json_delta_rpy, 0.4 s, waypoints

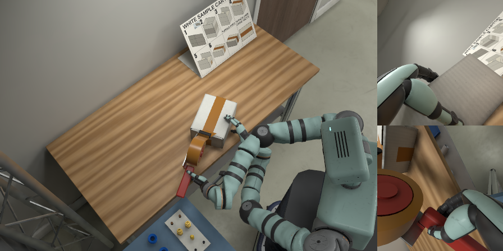R 611 76 129, 96 -28 4, -2 -20 -98, 16, tips 11 24 104, 17 53 105, 4 52 104. L 535 -232 66, 81 -38 -45, -41 19 -89, 78, tips 13 6 105, 18 -84 105, 4 -85 105. Base. Camera 387 535 1419, 21 -45 -87, -93 -36 -4

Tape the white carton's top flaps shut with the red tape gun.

{"right": {"position": {"x": 2.2, "y": -2.9, "z": -14.3}, "rotation": {"roll": 2.9, "pitch": 0.8, "yaw": -1.0}, "grip": 0.01, "thumb": {"thumb_x": -5.0, "thumb_y": 24.9, "thumb_z": -10.9}, "index": {"index_x": -0.2, "index_y": -17.4, "index_z": -6.9}, "middle": {"middle_x": 0.4, "middle_y": -9.5, "middle_z": -4.0}}, "left": {"position": {"x": 0.8, "y": 0.4, "z": -4.8}, "rotation": {"roll": 0.3, "pitch": 0.7, "yaw": 0.1}, "grip": 0.78, "thumb": {"thumb_x": 0.0, "thumb_y": 0.0, "thumb_z": -0.6}, "index": {"index_x": -0.8, "index_y": 10.9, "index_z": 2.4}, "middle": {"middle_x": -0.8, "middle_y": 9.7, "middle_z": 1.1}}, "base": {"forward": -0.2, "left": -0.1, "turn_left": 0.0}}
